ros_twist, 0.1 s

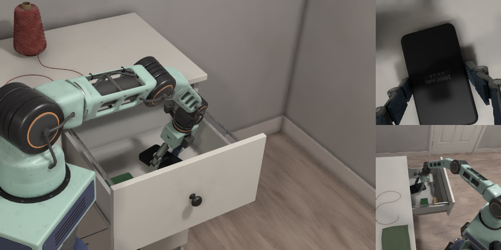R 671 -44 24, 12 31 -94, 93 -37 0, 86. Camera -723 -554 1251, 77 24 -59, 35 -94 6

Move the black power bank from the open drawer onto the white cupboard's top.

twist: {linear: {x: -0.016, y: -0.017, z: 0.108}, angular: {x: 0.00, y: 0.00, z: 0.00}}
gripper: {position: 0.077}
